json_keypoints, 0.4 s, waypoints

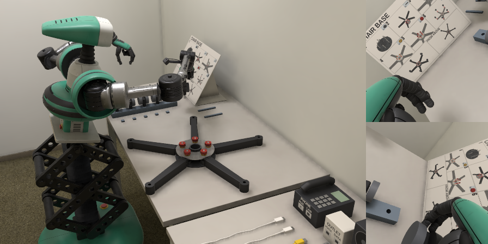R 559 87 141, 0 2 -100, 30 95 2, 41, tips 13 21 124, 23 76 125, 6 78 125, -10 43 56, -22 42 51. L 354 462 182, 0 1 -100, -97 25 0, 38, tips 15 -20 124, 24 -74 126, 6 -73 126, -10 -40 66, -22 -39 60. Base. Camera -142 -1744 954, 31 83 -46, 93 -37 -3
{"right": {"points": [558.7, 84.6, 260.6, 550.0, 57.6, 140.1, 568.2, 115.7, 141.2], "thumb": [13.4, 20.9, 124.2], "index": [23.0, 76.0, 125.5], "middle": [6.2, 77.5, 125.4], "ring": [-10.4, 42.9, 55.7], "little": [-21.9, 41.7, 50.7]}, "left": {"points": [353.2, 461.3, 302.5, 325.5, 469.4, 182.4, 381.9, 454.8, 182.6], "thumb": [15.3, -20.1, 124.4], "index": [23.9, -73.7, 125.8], "middle": [5.8, -73.1, 125.7], "ring": [-10.0, -39.9, 65.7], "little": [-21.5, -38.8, 60.0]}, "base": [0.0, 0.0, 0.000]}

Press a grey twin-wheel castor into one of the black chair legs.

{"right": {"points": [599.9, -11.8, 261.8, 587.6, -28.0, 141.3, 613.3, 10.6, 142.4], "thumb": [16.4, 39.9, 119.2], "index": [22.4, 66.8, 124.2], "middle": [5.5, 67.5, 122.4], "ring": [-10.7, 43.2, 55.3], "little": [-21.2, 40.9, 51.3]}, "left": {"points": [353.2, 461.2, 303.0, 325.6, 469.5, 182.9, 381.8, 454.8, 183.0], "thumb": [15.9, -19.5, 124.4], "index": [23.9, -73.3, 125.8], "ring": [-10.1, -40.0, 65.7], "little": [-21.2, -38.7, 60.0]}, "base": [0.0, 0.3, 0.000]}
